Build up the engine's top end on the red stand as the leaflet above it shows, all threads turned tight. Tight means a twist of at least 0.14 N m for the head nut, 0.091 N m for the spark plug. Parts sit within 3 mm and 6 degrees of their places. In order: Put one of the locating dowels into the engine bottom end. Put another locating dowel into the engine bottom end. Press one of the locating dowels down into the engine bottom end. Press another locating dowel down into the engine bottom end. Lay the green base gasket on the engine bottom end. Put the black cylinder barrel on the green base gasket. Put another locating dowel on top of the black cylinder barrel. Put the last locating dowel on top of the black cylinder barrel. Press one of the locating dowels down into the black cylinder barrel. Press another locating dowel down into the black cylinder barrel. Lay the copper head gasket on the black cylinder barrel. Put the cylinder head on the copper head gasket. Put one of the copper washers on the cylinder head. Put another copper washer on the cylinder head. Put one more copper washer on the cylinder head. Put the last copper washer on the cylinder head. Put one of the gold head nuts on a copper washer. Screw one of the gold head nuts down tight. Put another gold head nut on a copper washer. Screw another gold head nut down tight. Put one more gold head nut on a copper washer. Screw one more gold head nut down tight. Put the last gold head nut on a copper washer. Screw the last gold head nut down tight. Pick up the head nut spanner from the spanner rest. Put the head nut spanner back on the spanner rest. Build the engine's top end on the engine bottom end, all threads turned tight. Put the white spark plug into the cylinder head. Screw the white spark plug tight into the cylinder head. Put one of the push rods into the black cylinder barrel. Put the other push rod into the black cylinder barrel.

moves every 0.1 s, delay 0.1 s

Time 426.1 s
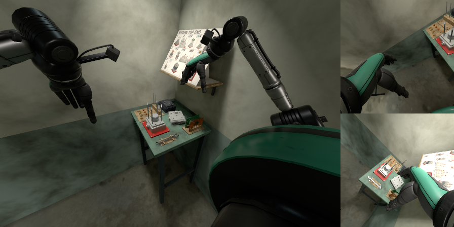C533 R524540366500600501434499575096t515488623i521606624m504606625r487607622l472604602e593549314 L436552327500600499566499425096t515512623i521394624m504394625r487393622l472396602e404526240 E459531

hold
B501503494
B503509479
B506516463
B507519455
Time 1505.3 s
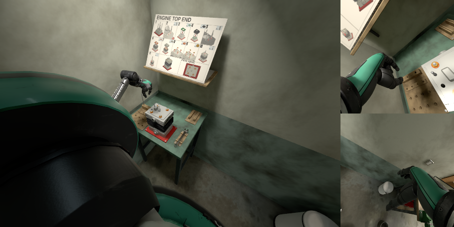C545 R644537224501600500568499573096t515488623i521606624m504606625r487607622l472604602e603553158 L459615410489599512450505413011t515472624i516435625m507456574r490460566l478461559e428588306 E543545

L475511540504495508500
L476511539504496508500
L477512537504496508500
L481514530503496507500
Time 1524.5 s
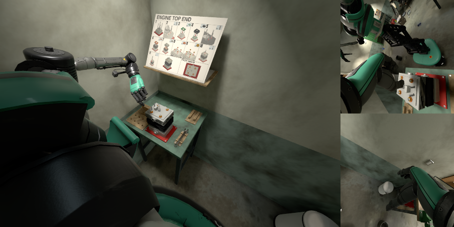C545 R644536224501600500568499573096t515488623i521606624m504606625r487607622l472604602e603553158 L460601373537593496490509599025t515481624i515426625m506456574r491460566l479461560e418535329 E543545

L486495481500482500500
L486495481500482499500
L486495481499482499500
L487496483499483500500
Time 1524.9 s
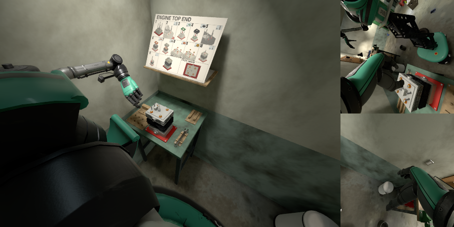C545 R644536224501600500568499573096t515488623i521606624m504606625r487607622l472604602e603553158 L455599366537593506464508593025t515481624i515426625m506456574r491460566l479461560e403540315 E543545

L490497487499488500500
L494498492500492500500
hold
L499500499
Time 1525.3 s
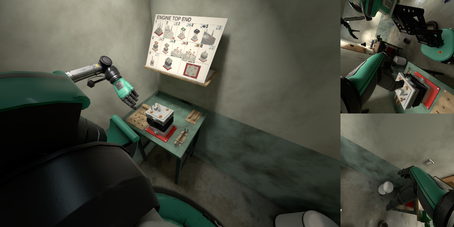C545 R644536224501600500568499573096t515488623i521606624m504606625r487607622l472604602e603553158 L451597361536593512450509586025t515481624i515426625m506456574r491460566l479461560e397544304 E543545

hold
hold
hold
hold
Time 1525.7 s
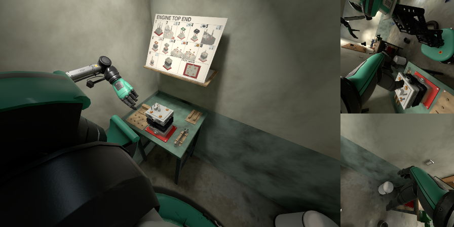C545 R644536224501600500568499573096t515488623i521606624m504606625r487607622l472604602e603553158 L451597361536593512450509586025t515481624i515426625m506456574r491460566l479461560e396544303 E543545

hold
hold
hold
hold
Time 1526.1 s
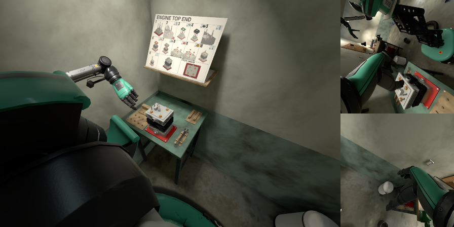C545 R644536224501600500568499573096t515488623i521606624m504606625r487607622l472604602e603553158 L451597361536593511450509586025t515481624i515426625m506456574r491460566l479461560e396544303 E543545

hold
hold
hold
hold
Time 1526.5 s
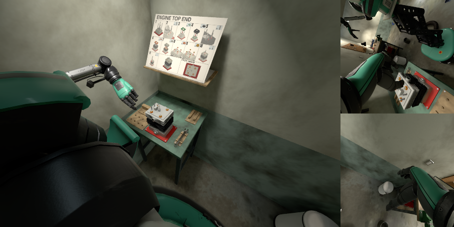C545 R644536224501600500568499573096t515488623i521606624m504606625r487607622l472604602e603553158 L451598361536593511450509586025t515481624i515426625m506456574r491460566l479461560e396544303 E543545

done
